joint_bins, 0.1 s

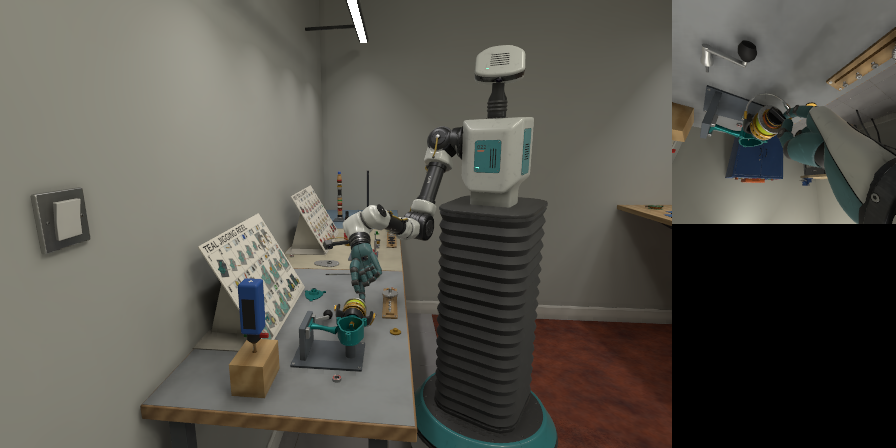R joints 25 3 88 41 -70 161, 658 -139 934, 87 50 0, -17 29 -94, 0, tips 32 78 95, 30 114 120, 5 40 64, -10 37 59, -22 37 55. Torso joints 390. Base. Camera 1449 421 1300, -76 -61 -21, -62 78 -2

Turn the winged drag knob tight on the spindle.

130 130 127 130 127 128 0 128 128 128 127 127 128 128 128 128 128 128 128 128 128 128 128 128 128 128
